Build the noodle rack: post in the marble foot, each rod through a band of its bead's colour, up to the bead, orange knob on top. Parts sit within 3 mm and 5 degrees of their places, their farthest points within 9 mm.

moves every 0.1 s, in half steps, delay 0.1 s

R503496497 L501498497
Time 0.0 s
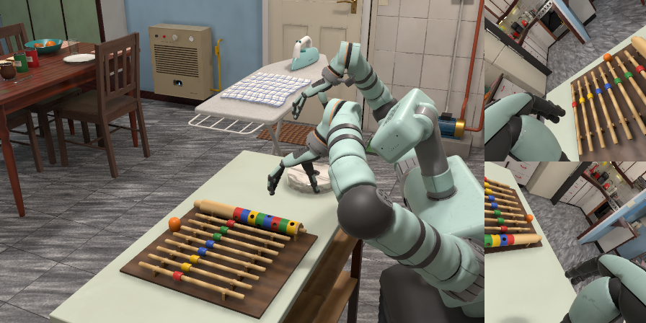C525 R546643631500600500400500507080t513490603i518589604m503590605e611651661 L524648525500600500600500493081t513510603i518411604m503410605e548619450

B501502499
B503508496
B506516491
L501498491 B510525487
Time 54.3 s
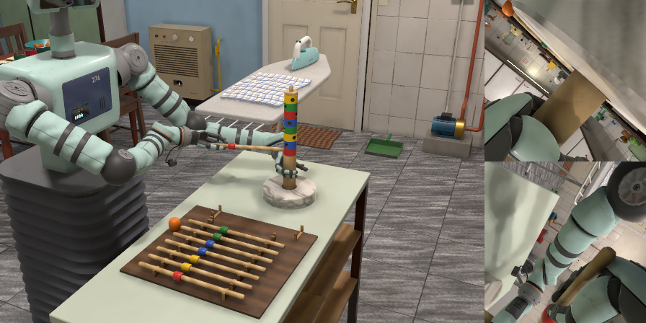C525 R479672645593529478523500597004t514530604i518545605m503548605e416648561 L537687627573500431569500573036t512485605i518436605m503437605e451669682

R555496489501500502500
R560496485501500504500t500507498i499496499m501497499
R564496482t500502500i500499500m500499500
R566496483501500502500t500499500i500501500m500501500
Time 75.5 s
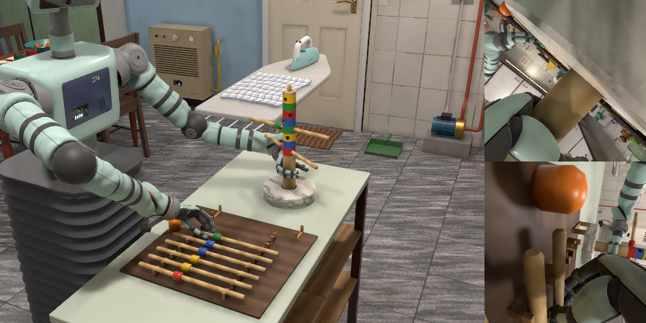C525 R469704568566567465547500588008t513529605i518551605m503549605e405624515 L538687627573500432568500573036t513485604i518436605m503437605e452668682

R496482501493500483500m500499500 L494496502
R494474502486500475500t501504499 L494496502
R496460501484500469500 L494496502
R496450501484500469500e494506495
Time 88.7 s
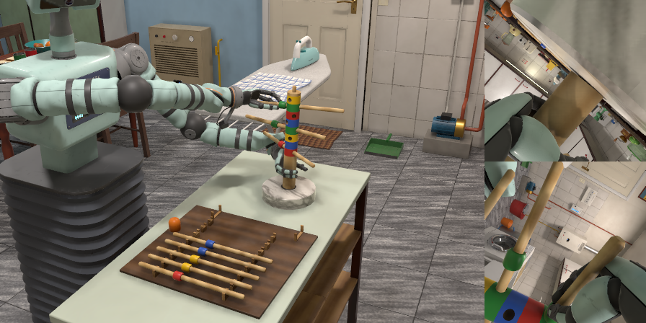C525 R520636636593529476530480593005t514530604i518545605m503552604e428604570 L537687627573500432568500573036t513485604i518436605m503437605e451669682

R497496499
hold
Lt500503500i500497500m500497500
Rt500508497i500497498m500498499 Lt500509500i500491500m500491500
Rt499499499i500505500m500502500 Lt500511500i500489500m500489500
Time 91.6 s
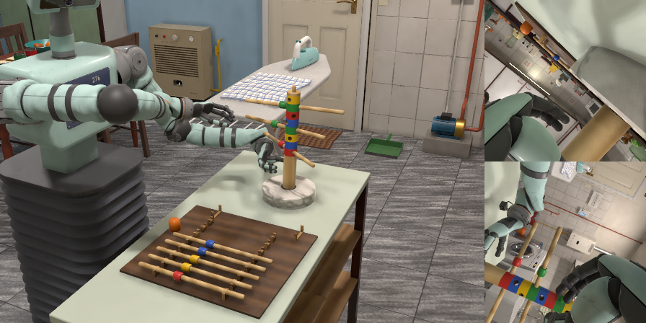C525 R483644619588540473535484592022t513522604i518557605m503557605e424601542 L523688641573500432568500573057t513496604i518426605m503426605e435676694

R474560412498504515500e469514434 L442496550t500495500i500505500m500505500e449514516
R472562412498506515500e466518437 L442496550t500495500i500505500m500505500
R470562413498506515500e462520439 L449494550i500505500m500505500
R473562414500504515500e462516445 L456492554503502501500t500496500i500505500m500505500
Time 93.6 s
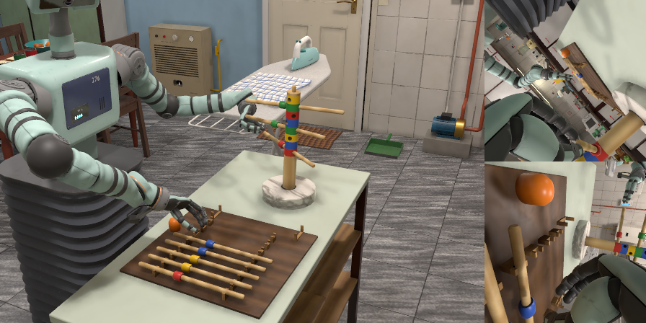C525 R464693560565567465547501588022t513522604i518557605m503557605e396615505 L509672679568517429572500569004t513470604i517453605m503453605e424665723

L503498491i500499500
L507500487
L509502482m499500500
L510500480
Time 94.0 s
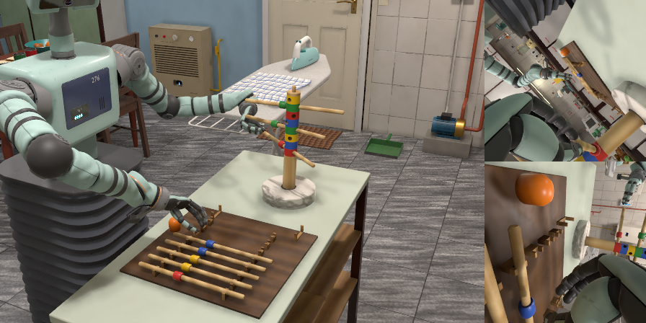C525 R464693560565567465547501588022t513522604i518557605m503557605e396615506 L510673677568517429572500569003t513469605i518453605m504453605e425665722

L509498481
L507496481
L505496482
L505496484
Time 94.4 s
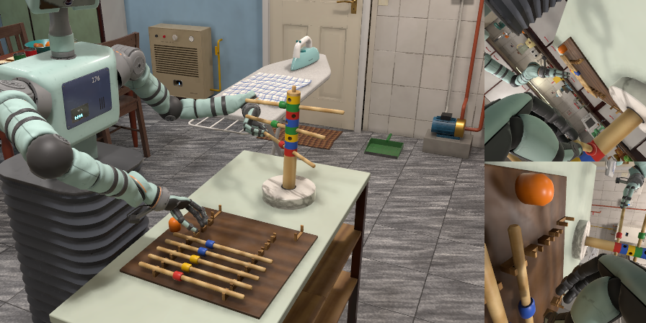C525 R464693560565567465547501588022t513522604i518557605m503557605e396615506 L512673673568517429572500569003t513469605i518453605m503453605e428666720

L504496486
L503496489
L499496492
L497496499
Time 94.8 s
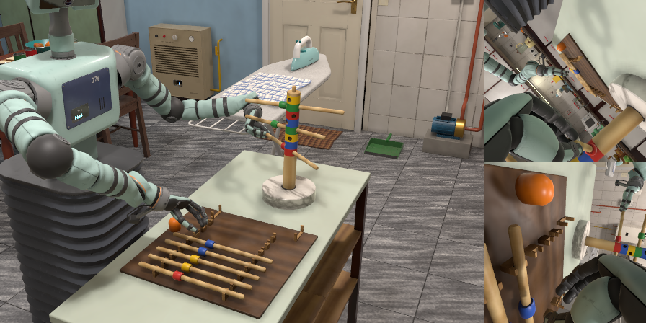C525 R464693560565567465547501588022t513522604i518557605m503557605e396615506 L514673670568517429572500569003t513469605i518453605m503453605e429667718

L492494509
L485490517
L475484520
L462476514
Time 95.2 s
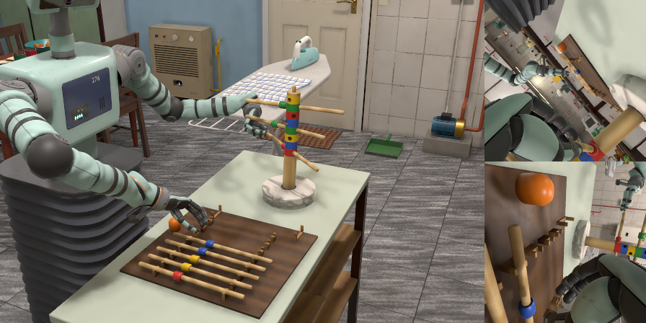C525 R464693560565567465547501588022t513522604i518557605m503557605e396615506 L513673672568517429572500569003t513469605i518453605m503453605e428666719

L453468504
L447462492
L444458482
L443454480
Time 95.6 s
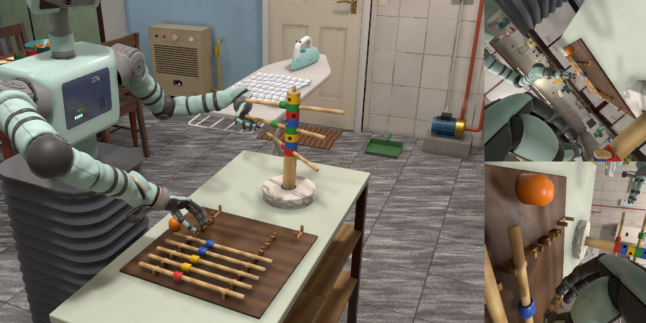C525 R464693560565567465547501588022t513522604i518557605m503557605e396615505 L503667673569518430572499570003t513469605i518453605m503453605e419666724

L445456480
L457460482
L471464482
L486474488
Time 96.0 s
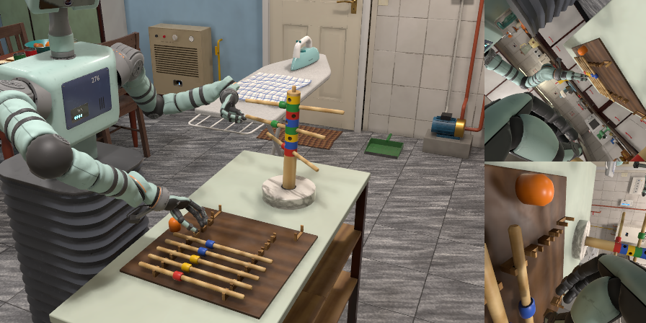C525 R464693560565567465547501588022t513522604i518557605m503557605e396615506 L493658669569518430572499570003t513469605i518453605m503453605e411665727

L498484492
L501490496
hold
hold
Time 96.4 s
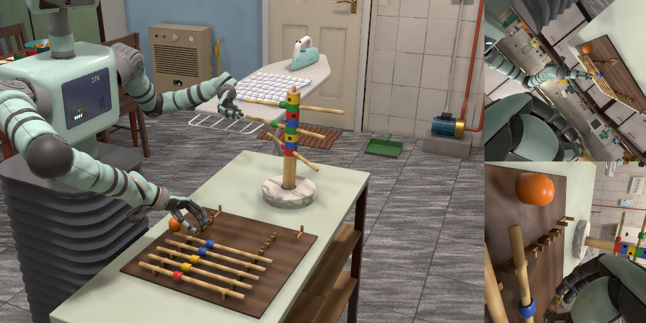C525 R464693560565567465547501588022t513522604i518557605m503557605e396615506 L491654667569517429572499570003t513469605i518453605m503453605e411665727

L496498499
hold
L501496496
L506496492
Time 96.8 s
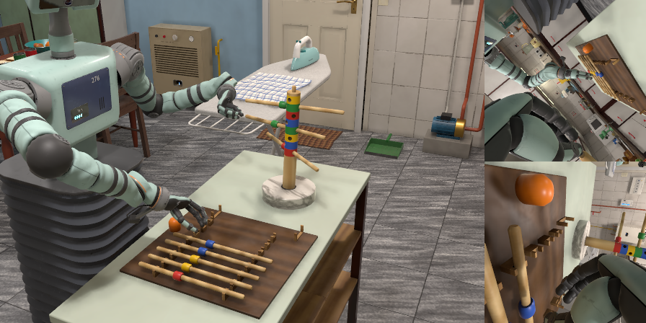C525 R464693560565567465547501588022t513522604i518557605m503557605e396615506 L491654667568517429572500569003t513469605i518453605m503453605e411665727

L510498486
L514498483
L515496483
L515496483
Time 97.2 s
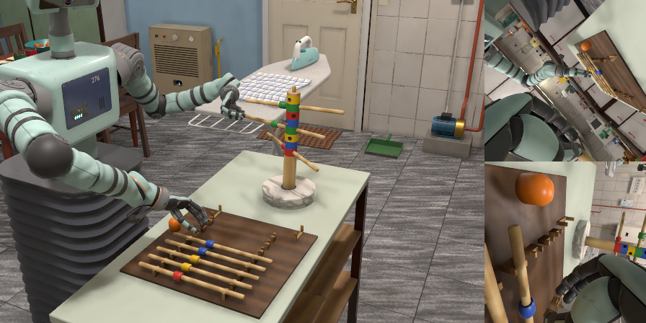C525 R464693560565567465547501588022t513522604i518557605m503557605e396615506 L494655664568517429572500569003t513469605i518453605m503453605e414666726

L514496483
L514498485
L514496485
L514496485m501500500
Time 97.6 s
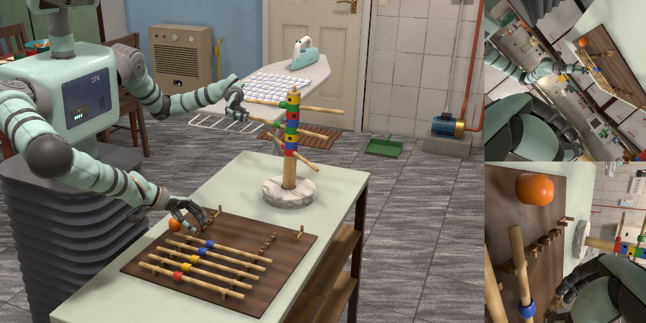C525 R464693560565567465547501588022t513522604i518557605m503557605e396615506 L498654661568517429572500569004t513469605i518453605m503452605e419666724

L512498486t499499500
L509498489
L504496492
hold
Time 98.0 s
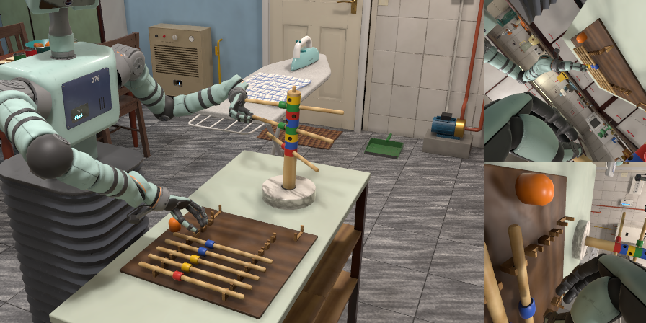C525 R464693560565567465547501588022t513522604i518557605m503557605e396615506 L501655658568517429572500569003t513468605i518453605m504452605e422667722

L489496506
L480496515
L471496522e472492519
L468496525
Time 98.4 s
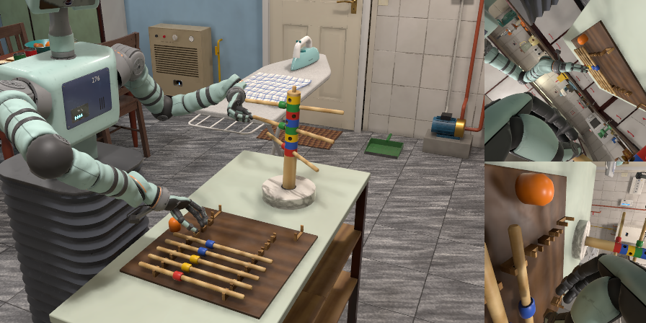C525 R464693560565567465547501588022t513522604i518557605m503557605e396615506 L499654660569517429572500570003t512468605i518453605m504453605e420666723

L473496521
L481498514
hold
hold
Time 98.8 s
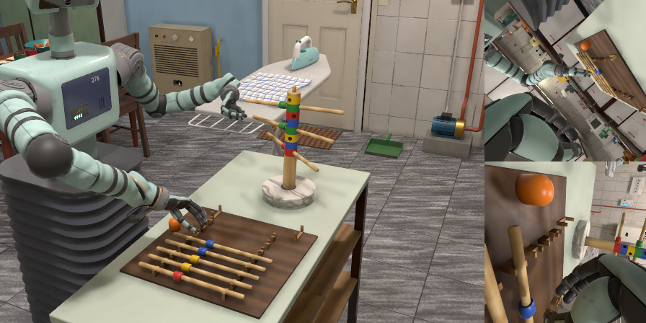C525 R464693560565567465547501588022t513522604i518557605m503557605e396615506 L494654664569517429572500570003t512468605i518453605m504453605e415665726

hold
L496496501
L496496499
R497504499e503504503 L501496496
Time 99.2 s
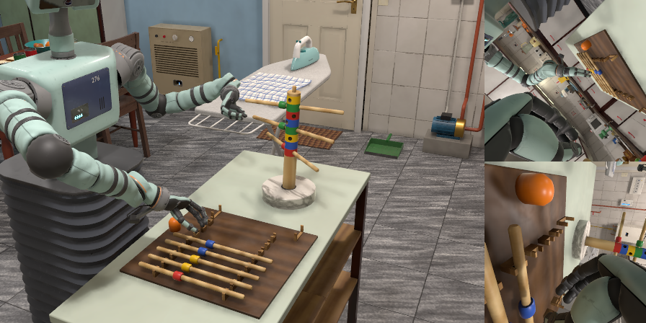C525 R464693560565567465547501588022t513522604i518557605m503557605e396615506 L494654664568517429572500569003t512468605i518453605m504453605e414665726

R499514498502500499500e503512503 L508496491
R501528497e502526506 L516498484
R501538496e497536505 L521498479
R501538496e497536505 L521496479
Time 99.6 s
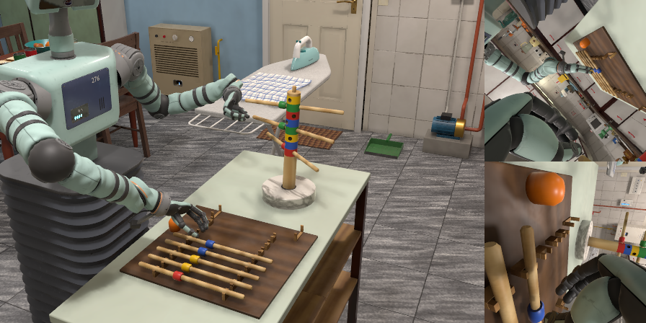C525 R465698560565567465547500588022t513522604i518557605m503557605e396618506 L497655662568517429572500569003t512468605i518453605m504453605e417665725

R499532498501500497500t500503500i500497500m500497500e498532507 L519496479
R497518499t500505500i500495500m500495500e499520504 L514496485
R497508499t500505500m500495500e499510503 L508496491
Rt500505500i500495500m500494500 L504496492
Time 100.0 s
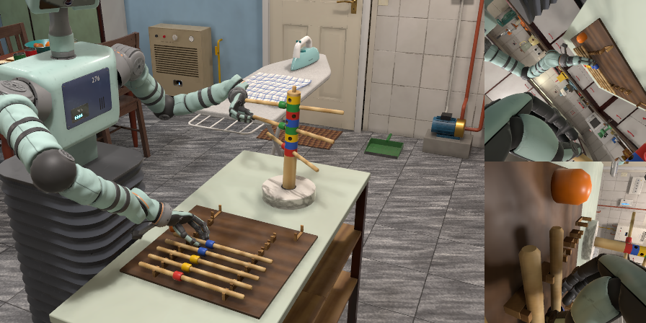C525 R465704559566567466547499588016t513525604i518553605m503553605e396624507 L501655658568517429572500569003t512468605i518453605m504453605e422666723

Rt500504500i500495500m500494500 L501496496
Rt500504500i500495500m500494500 L493498504
Rt500504500i500500499m500499500 L483500512t500503500i500497500m499498500
Rt500501500i500498499m501498499 L474508519t500509500i500492500m499492500
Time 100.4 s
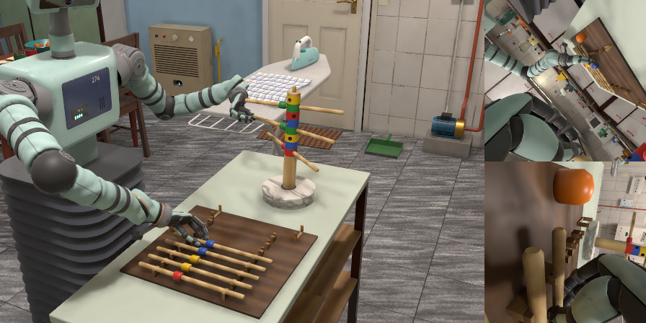C525 R465704559566567466547499588008t513529605i518550606m503548606e396625507 L501655658569517429572500570003t512468605i518453605m504452605e423666723

Rt500505498i500495498m501497498 L469518522499500498500t500514500i500487500m500487500
R497494499496502495500 L477536520496498495500t500517500i500483501m500483500
R496488499494502489500 L488552514494498494500t500518500i500482500m500483500
R496478499490500480500t500504499i499496499 L496564508491498492500t500515500i500486500m500486500
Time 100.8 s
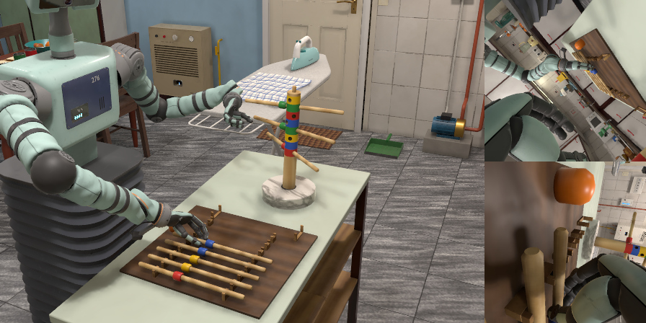C525 R465704559567564464547500588007t513529604i518549605m504548606e396625507 L496661663570514430571499570033t512483605i518438606m503437606e415668723

R496470499485498473500 L503570503491496490500
R496460501485500471500 L508570499491496490500
R496448501486500469500 L513566494491496490500
R495438506487498473500e494494494 L522556485494496494500
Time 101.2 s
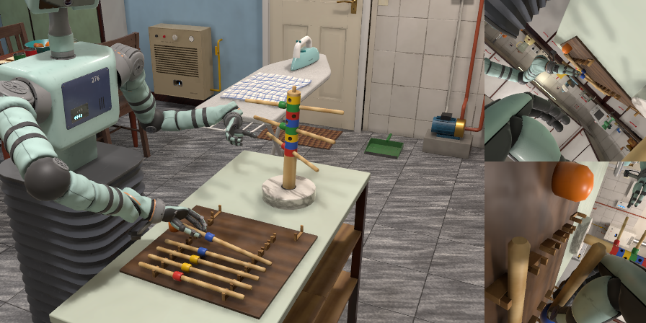C525 R465696559578546459547500588006t513529604i517549605m504547605e392628506 L498677664572503430570500572055t512495605i518427605m503427605e411675714

R498430513488496476500m499500500 L531544473497498497500
R501436535491492484500 L539532463499498498500
R502448558495488491500 L544524455
R501458582498482494500t501504499m500499500e540490527 L550514453
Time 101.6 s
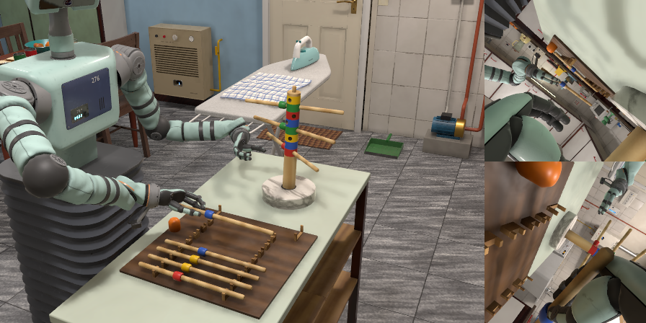C525 R466681567587531461542500591006t513529604i517549605m503547605e394626506 L507687655573499431569500573056t512496605i518427605m503427605e420679703

R500466599499478498500e551490536 L550508453
R500470605498476501500e553490542 L549502451
R498470606501476502500i500497500e552488546 L551498450
R497470604501476502500e551484549 L549496451
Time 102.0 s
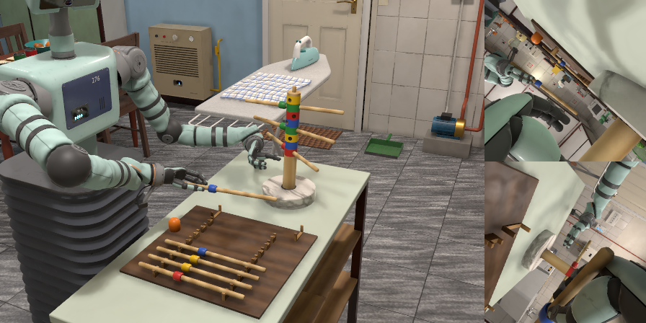C525 R466675587592530474527500596006t513529604i517549605m503546605e402624513 L518688646573499431569500573056t512496605i518427605m503427605e429679697

R495470602501476502500e550484551 L546496452
R493468603501474502500e547482555 L541496458
R490470602501474502500e543480558 L539496463
R489470598500476500500e540478559 L535494466
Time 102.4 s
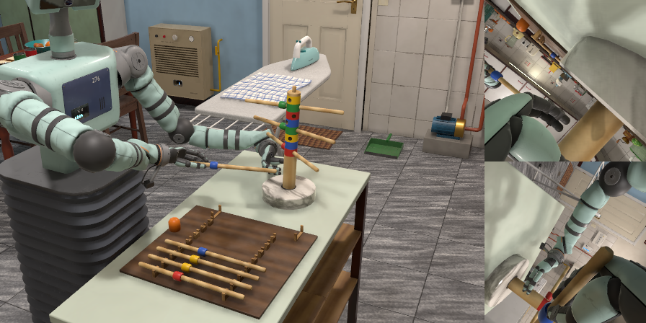C525 R465669610594532491509501600006t513529604i518549606m503546605e413621524 L528689636573499431569500573056t512496605i518427605m503427605e440676689

R488472590500478500500e535478556 L532496467
R489478566501484502500e524482543 L526496471500496500500
R492484542501490502500e515488527 L524496476502490499500t500499500i500503500m500503500
R493490519500494500500e506494513 L516496484502480499500t500493500i500505500m500505500
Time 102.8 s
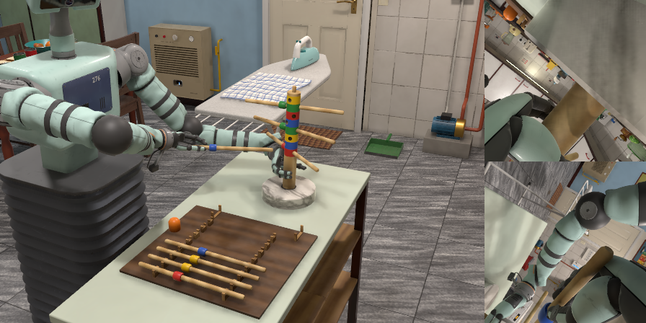C525 R464665628594533504496501600006t513529604i518549606m503546605e421617536 L536689630574499433567500574056t512495605i518427605m503427605e448672682

R497494503e501498502 L508496493500472500500t500490500i500505500m500505500
R497496499e500498500 L503494501500468500500i500505500m500505500
L500496506500464500500t500497500i500505500m500505500
L499496509500462500500t500501500i500501500m500501500
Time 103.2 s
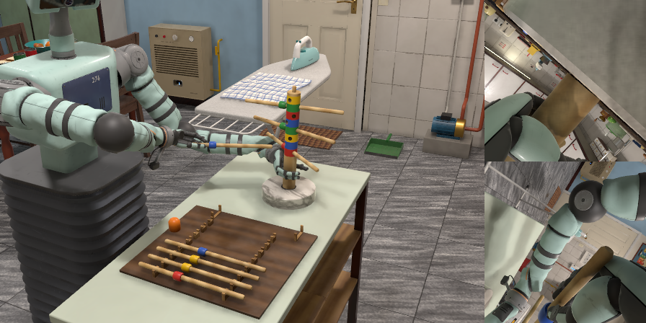C525 R464664630594533506494501600006t513529604i518549606m503546605e422616538 L539688629588500453547500588040t512487605i518434605m503433606e439677679

L500496506500462500500t500496499i500503499m500502499
L500496506499462498500
L498494507499462498500i500503500m500502500
L498494507500464500500t500497499i500503500m500502500e465514482
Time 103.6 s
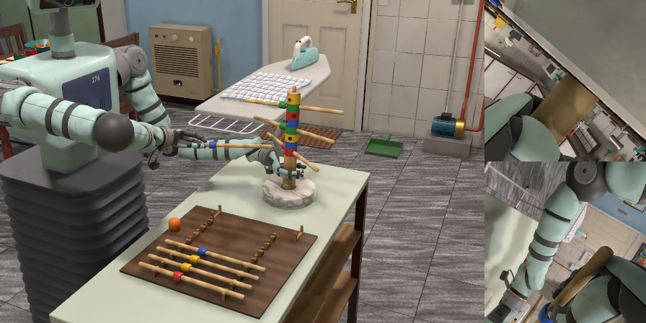C525 R464664630594533506494501600006t513529604i518549606m503546605e422616538 L539688632597500477523499597036t512484604i518436604m503435605e432681674

L497494505500468500500t500497500m500502500e475508493
L497494505499476498500t500502500i500499500m500501500e482506497
L499494504499484498500t500503501i500498501
hold
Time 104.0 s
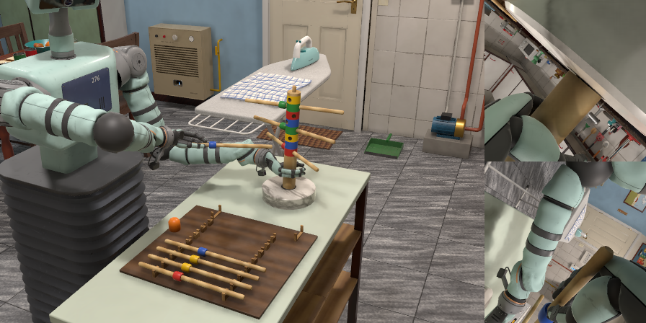C525 R464664630594533506494501600006t513529604i518549606m503546605e422616538 L539688634600499498502500600033t512483604i518437605m504437605e425683672

L498496501500498500500
hold
hold
R504494501
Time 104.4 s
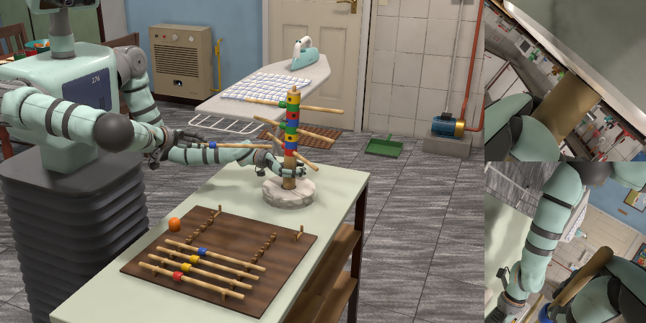C525 R464664630594533506494501600006t513529604i518549606m503546605e422616538 L540688634600499500500500600036t512485605i518435606m504437605e424684671

R515492502 Li500501500
R525490500501500497500
R532488501
R530488501
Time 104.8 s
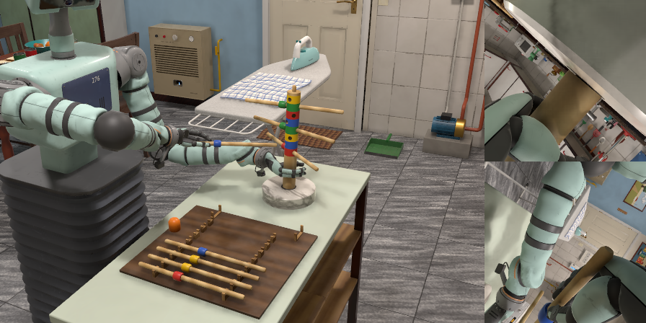C525 R468663630595532506494500600006t513529604i518549606m503546605e422615539 L540688634600499500500500600036t512485605i518436606m504437605e424684671

R523492501 Li500501500
R517496501
R513496502 Li500501499
R509496501
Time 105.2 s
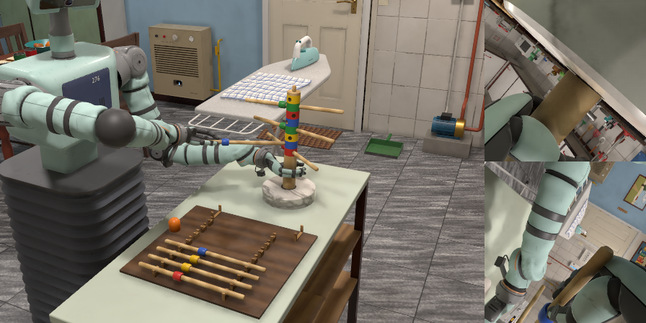C525 R474662630595532506494500600006t513529604i518549606m503546605e423614540 L540688634600499500500500600036t512485605i518436606m504437605e424684671

R504498501
hold
hold
R497496499 L497496499
Re501492502
